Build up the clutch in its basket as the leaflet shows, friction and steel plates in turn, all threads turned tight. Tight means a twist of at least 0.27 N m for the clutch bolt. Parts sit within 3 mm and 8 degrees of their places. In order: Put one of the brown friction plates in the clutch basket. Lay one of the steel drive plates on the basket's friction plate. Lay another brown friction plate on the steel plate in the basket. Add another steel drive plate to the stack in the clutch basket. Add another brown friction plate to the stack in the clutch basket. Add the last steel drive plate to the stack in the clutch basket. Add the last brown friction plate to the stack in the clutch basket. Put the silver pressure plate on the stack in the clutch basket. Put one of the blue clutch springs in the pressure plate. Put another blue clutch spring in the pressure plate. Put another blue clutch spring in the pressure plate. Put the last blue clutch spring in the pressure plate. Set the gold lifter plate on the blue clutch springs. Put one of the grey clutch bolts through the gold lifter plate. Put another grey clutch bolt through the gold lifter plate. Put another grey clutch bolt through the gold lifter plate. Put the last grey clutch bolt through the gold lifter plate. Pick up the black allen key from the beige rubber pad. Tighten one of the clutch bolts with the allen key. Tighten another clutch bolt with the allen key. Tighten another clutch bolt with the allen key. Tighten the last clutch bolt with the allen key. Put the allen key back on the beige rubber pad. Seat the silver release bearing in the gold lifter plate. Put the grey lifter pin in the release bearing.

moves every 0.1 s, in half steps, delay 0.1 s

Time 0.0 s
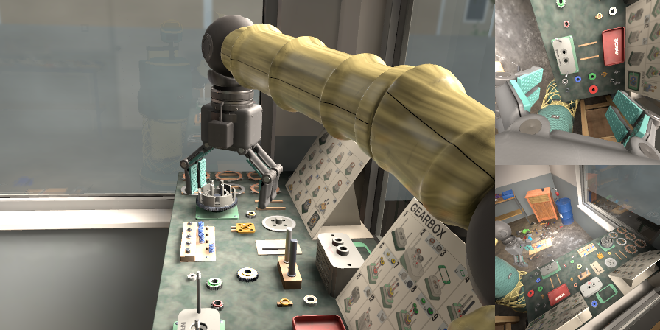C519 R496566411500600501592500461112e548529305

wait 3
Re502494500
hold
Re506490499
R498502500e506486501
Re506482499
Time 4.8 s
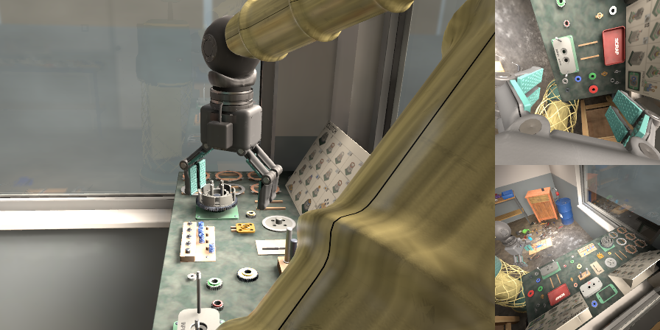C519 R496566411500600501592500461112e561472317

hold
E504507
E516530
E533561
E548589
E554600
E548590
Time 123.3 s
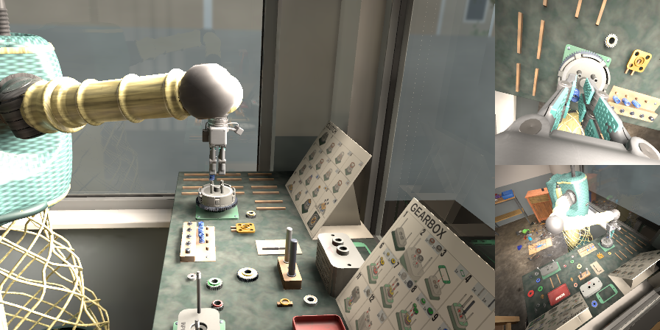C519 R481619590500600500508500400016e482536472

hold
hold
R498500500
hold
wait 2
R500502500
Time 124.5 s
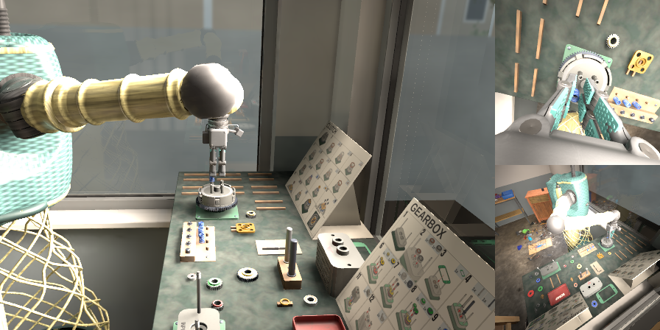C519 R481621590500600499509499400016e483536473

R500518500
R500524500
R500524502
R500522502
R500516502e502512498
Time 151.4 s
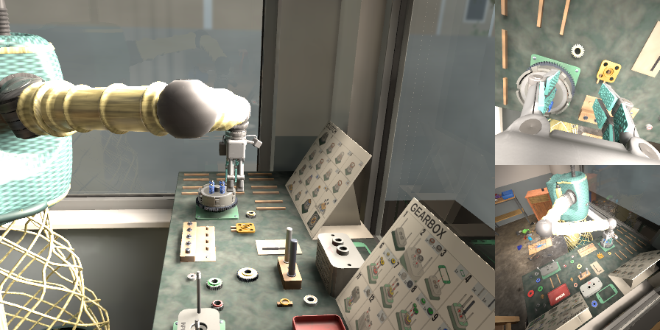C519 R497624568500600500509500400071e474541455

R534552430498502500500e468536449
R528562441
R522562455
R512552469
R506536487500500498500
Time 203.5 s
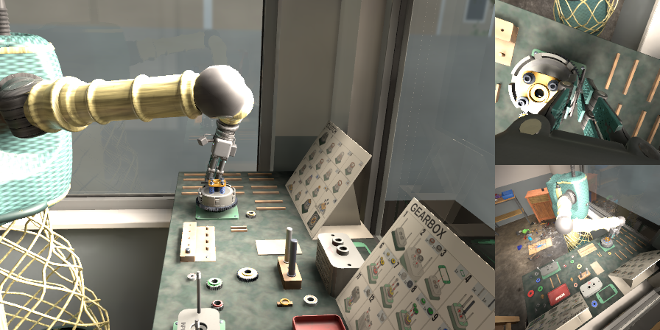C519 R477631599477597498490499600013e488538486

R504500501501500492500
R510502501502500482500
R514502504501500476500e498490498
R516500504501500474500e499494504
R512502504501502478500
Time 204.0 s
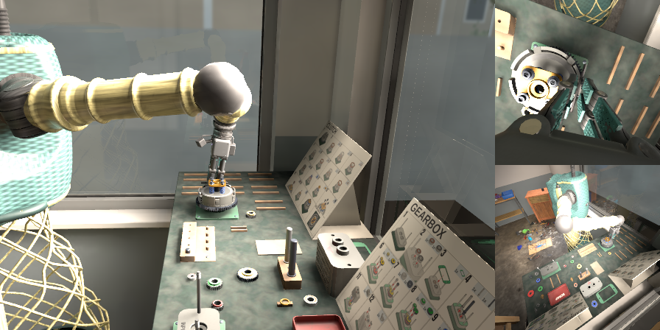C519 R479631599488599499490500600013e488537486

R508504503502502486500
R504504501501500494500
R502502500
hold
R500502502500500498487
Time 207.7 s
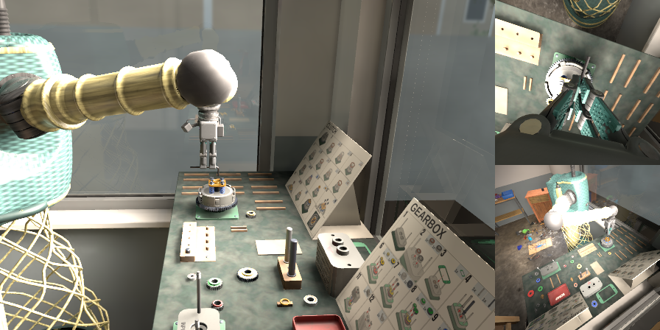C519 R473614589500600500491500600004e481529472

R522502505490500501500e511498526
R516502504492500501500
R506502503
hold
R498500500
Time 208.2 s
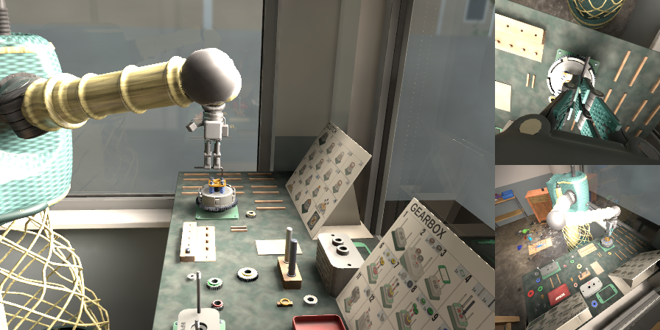C519 R477615590499600495491505599004e482529476

hold
hold
hold
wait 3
R498502500
R498504500
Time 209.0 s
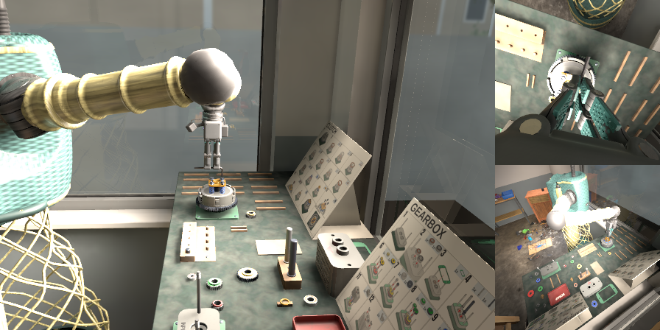C519 R477615590499600495491505599004e482529476

R498506500
R498506502
R498504500
R500502500
hold
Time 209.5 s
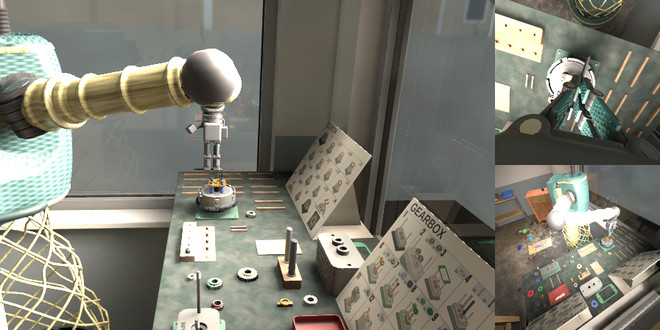C519 R476616590500600495491505599004e483529476

hold
R498500500498500500510
R498500500498500500509
hold
hold
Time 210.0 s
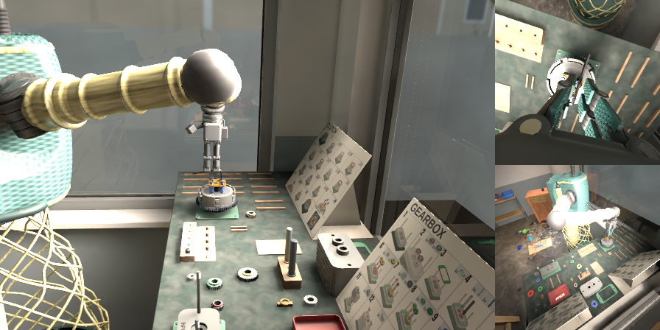C519 R476617589499600494491506599016e483529476

R500498502
R500486502
R501474496502500500500
R503478474504500501500
R508492453508500499485
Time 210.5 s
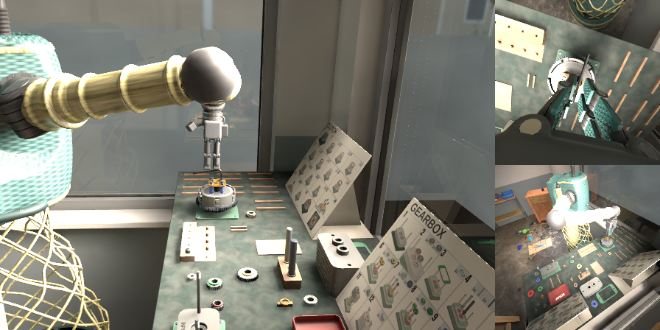C519 R477614589499600495491505599015e482528475

R511518447508500499500e473540430
R512540455
R501544478502500500500
R483532504
R465514538
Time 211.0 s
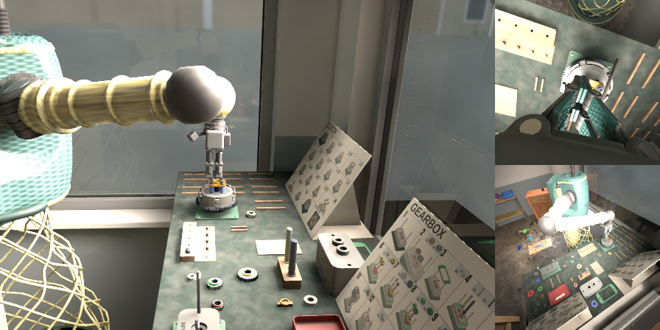C519 R479620578499600500491500600000e476536461

R459502567
R480500590500498500500e539474598
R511500598500496500500e538484604
R551500584e529494585
R583500556500498500500e517500551
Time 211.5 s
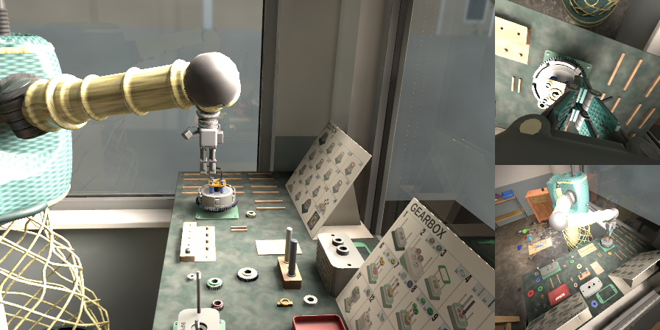C519 R474622597500600500489500599000e485531482

R597498511502498500500e503508506
R595500470502496498500e491510462
R572500431e479516431
R540498409500498498500e470520409
R495498402500498500500e461520398
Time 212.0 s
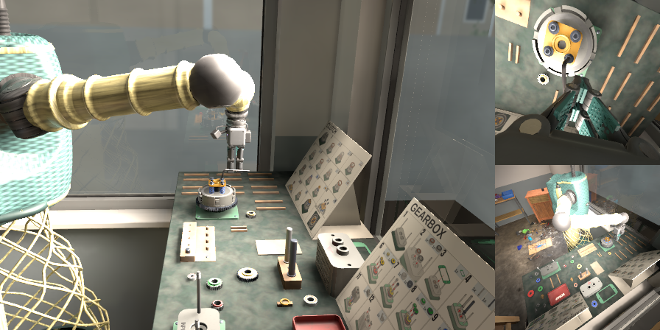C519 R497622596500600500487500599000e485533481

R456498409500498500500e457520401
R421498441e467516431
R402498479498496500500
R404498525
R419500564498498500500
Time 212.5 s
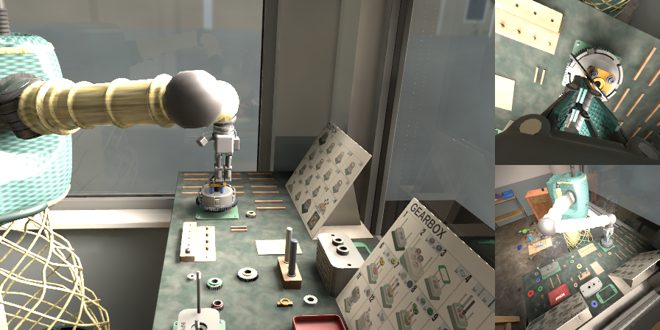C519 R483621577500600501484499599000e476537460

R453500591e543472597
R493500600500498502500e542482607
R536500590500496502500e534490595
R571500570e522494563
R593500531502498500500e508502519
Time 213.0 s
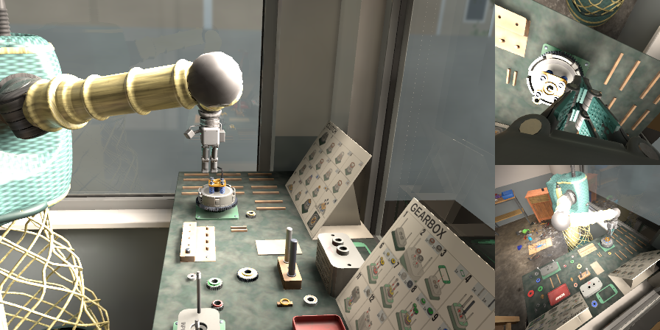C519 R476621599500600499482501598000e486531484

R599502487502498500500e496512481
R582500444502496500500e485516446
R554500416e473516416
R509498404500498498500e464520404
R468498405500498498500e457524397
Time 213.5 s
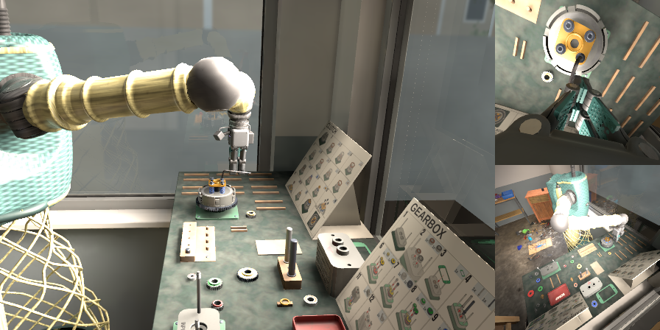C519 R498622593499600500480500598000e484534477

R433498428500498498500
R406498463
R402498509498498500500
R410498550498496502500e525484552
R440500583498496502500e542478590
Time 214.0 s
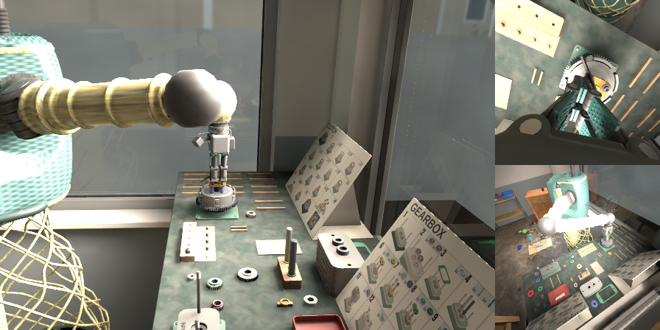C519 R480621578501600501478499598000e477536461

R479500598e545476613
R521500596500498502500e537480602
R558500580e526492578
R587500544502498500500e513504538
R600500503502496498500e501508496
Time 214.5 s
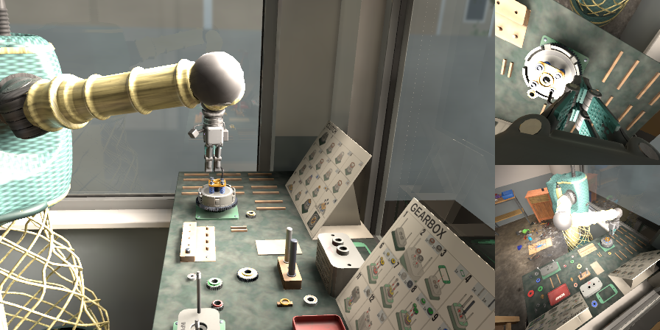C519 R479621601499600499476501597000e487531486

R590500460e488512456
R566498428502498498500e477516428
R527498407500498500500e468518409
R485500399500498500500e459520400
R444500418500496498500e459518412
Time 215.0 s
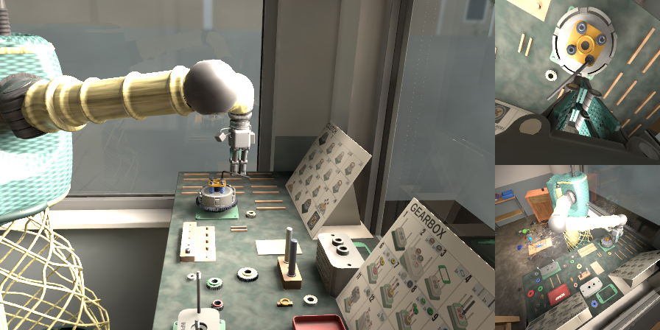C519 R498621589499600500473500596000e483535473

R414498448e470512441
R402498495498498500500e493500489
R404498536e517486537
R430500571e537478582
R463500594e544472605
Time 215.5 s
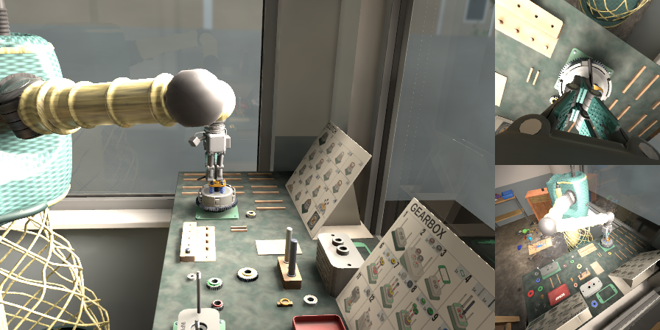C519 R477621580501600501471500596000e478537463

R507500600e540476608
R547500589e530484591
R579500557e517498551
R598500521e506508513
R594500474e494514471
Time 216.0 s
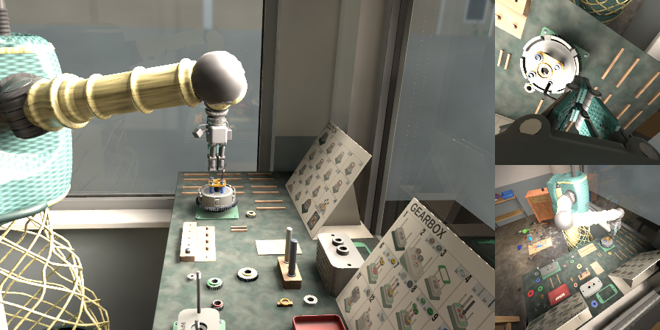C519 R482621603500600499471501596000e487532487

R577500438e482516439
R540498411e469516413
R499498401500498498500e461520400
R458498410e458520406
R424498433e464516424
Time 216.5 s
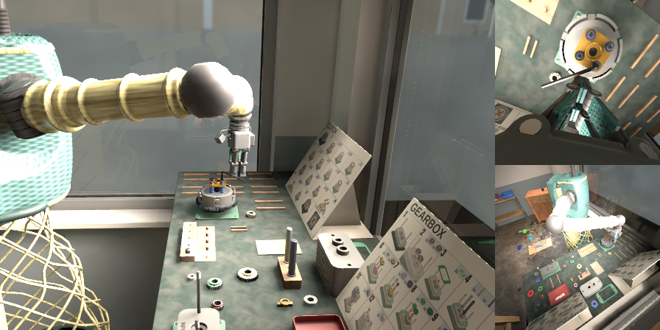C519 R497621586500600500470500596000e481536470

R406498475e484506470
R404500509
R428500527
R458500529
R481500518
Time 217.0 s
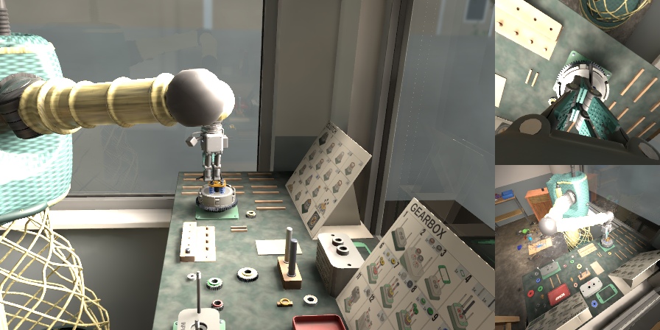C519 R476621580501600500470500595000e478537463

hold
R498498502
hold
R500496502
R500486500
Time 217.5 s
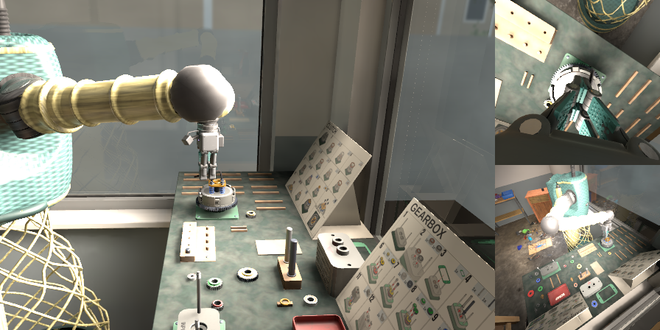C519 R474621582500600500470500595000e479536465

R502476500500500500526
R505468507503496494500
R510468513504492488500
R510482519504492484500e503496506
R507496523506492485500
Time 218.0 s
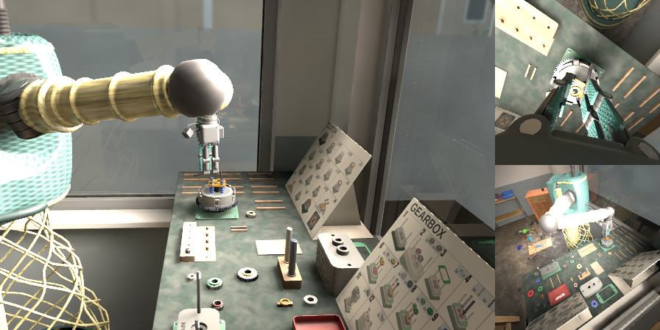C519 R475615583506600502466500594026e478533464

R504500517505492491500
R501500508503496494500
hold
hold
hold
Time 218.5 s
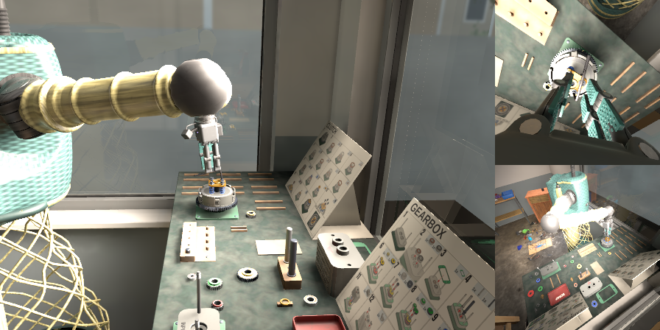C519 R476615586513599505463500593026e479533466

R502510500500492500500
R502518498500488500500
R502522498500492500500
R500522500
R498514500
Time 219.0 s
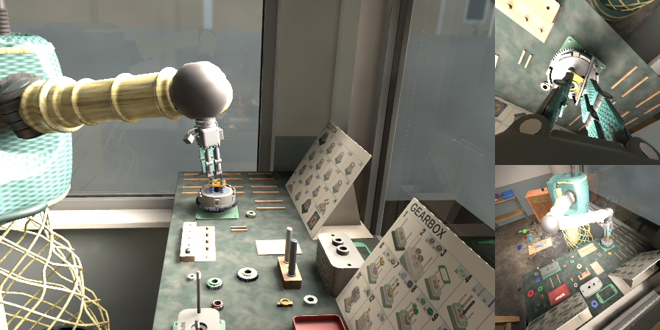C519 R477619586512599506457500590026e479534466

hold
hold
R500498502500500500474
hold
hold
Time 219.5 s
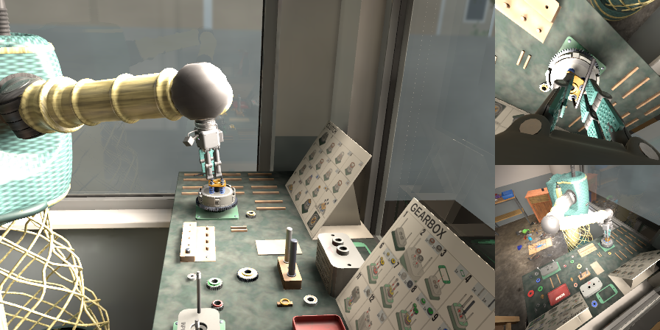C519 R477620586512599506457500590016e479535466

hold
hold
R498500500
hold
hold
R499498508495516507500
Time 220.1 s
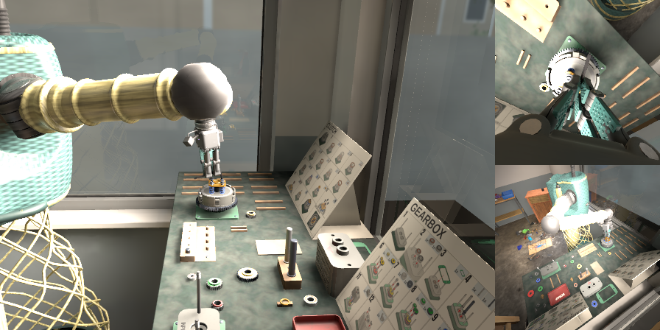C519 R477620586513599506457500590004e479535466

R502494514490530517500
R504494517489534521500e516492534
R504496515494536517500e511502522
R500498512499536508500e506502513
R500500512500536502500
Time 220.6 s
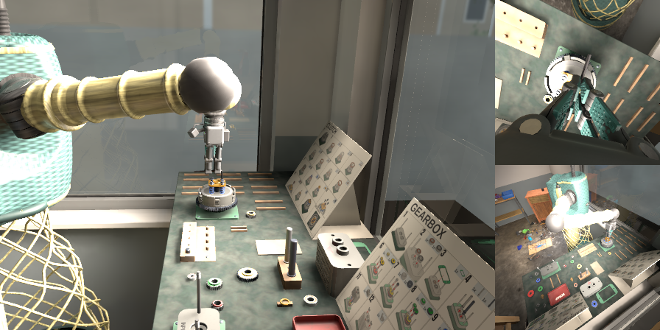C519 R477619589497600498483502599004e482533473

R498500512500536500500
R500500512500534498500
R499500508500520498500
R499500504502508500500
hold
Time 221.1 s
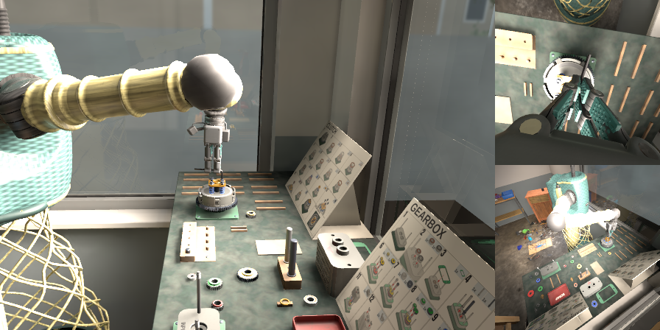C519 R477619591497600498507502600004e483532476

hold
R500500502500496500500
R500500500500486500500
R500500498500480500500e501508496
R500498498502480500500
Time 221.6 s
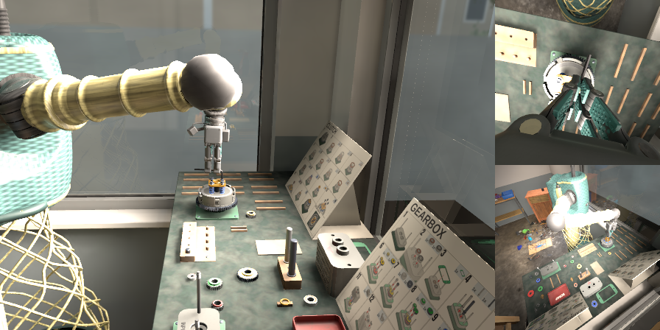C519 R477619590497600498500502600004e483532475

R500494498502488500500
R500488500
R498482500
R493482495
R480488483500498500500
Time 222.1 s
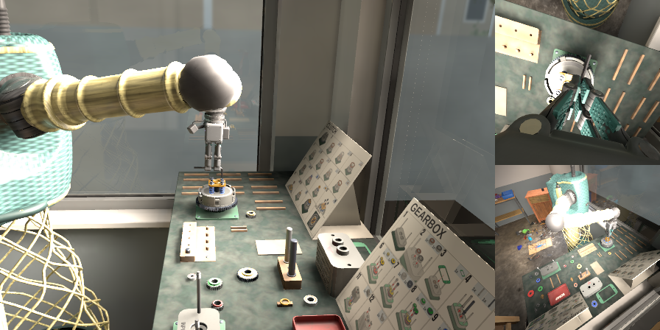C519 R477616590497600499493501600004e482532473

R469496474
R460500466500498500500
R458502464e484514466
R469500476498498500500
R483500488
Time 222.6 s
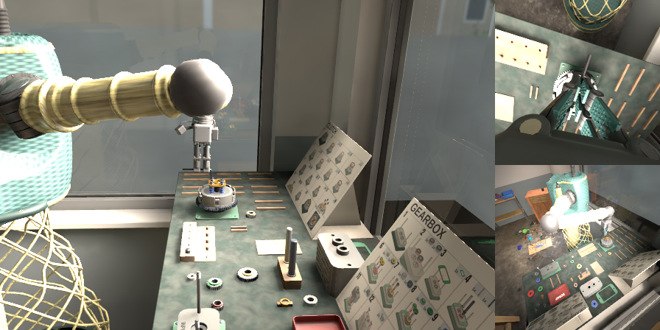C519 R468615582498600499492501600004e478533465

R493500495
R494500497
R496498497
hold
R498500500
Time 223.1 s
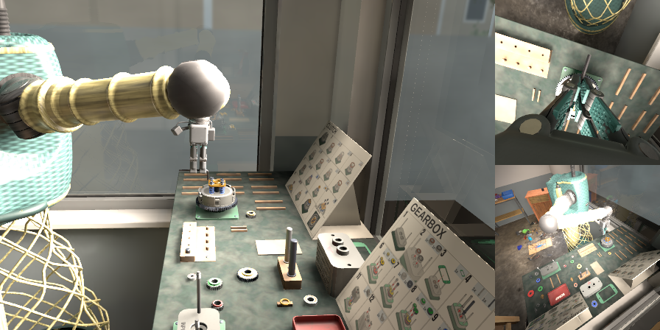C519 R466615580498600498491502600004e478534464

hold
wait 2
R512500504502500502500
R524502505
R518502504
R504502503
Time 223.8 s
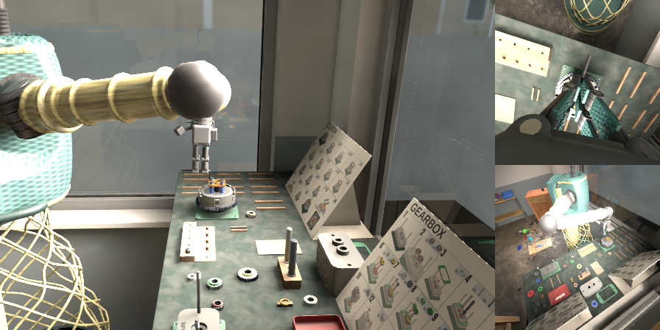C519 R469616580497600499491501600004e478534463

hold
hold
R500500500
hold
hold
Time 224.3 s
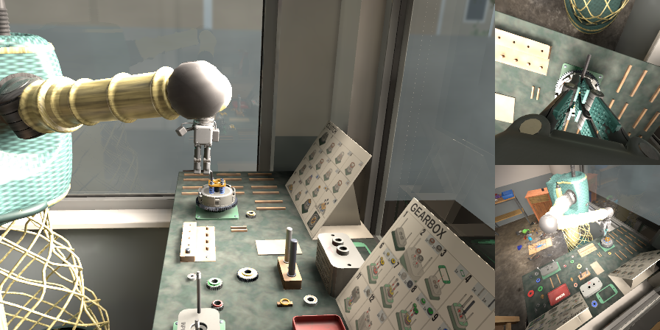C519 R469616581497600499491501600004e478534464

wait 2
R500500502
R500502502
R500504500
R498504500
R498504500
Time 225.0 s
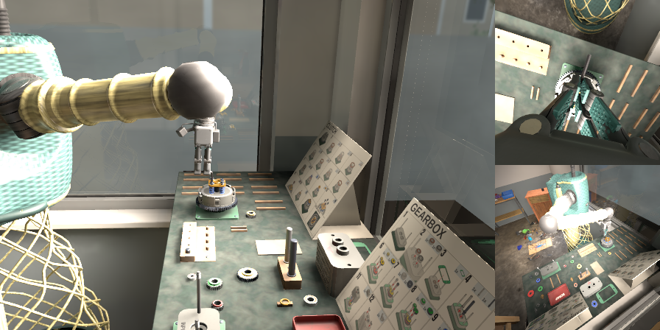C519 R470617581497600499491501600004e478534464

R500504502
R500504502
hold
hold
hold
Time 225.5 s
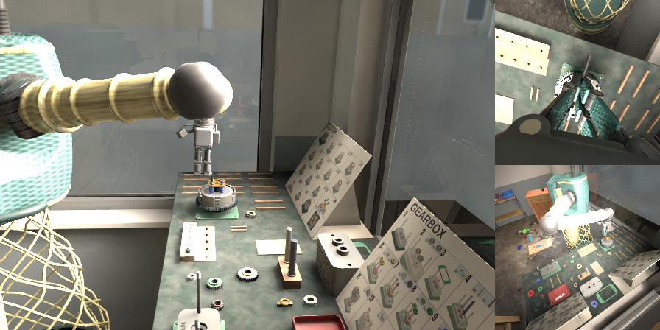C519 R470618580497600499491501600004e478534464

R500500502502500500510
R500500502500500500509
R498500500500500500500
hold
R500490500
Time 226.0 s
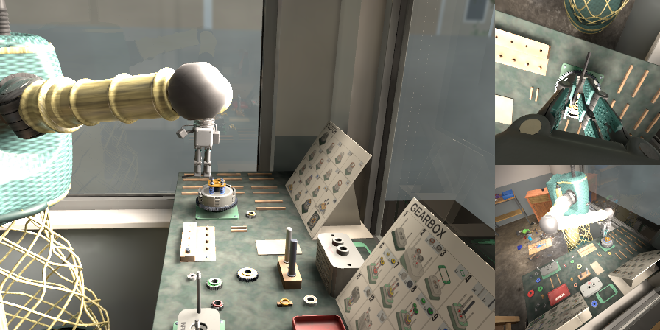C519 R469618581496600499491501600015e478534464

R500474502
R499470492e490498481
R500478470500500498500e479512459
R504498452501500496485e473522448
R509522447501500494500
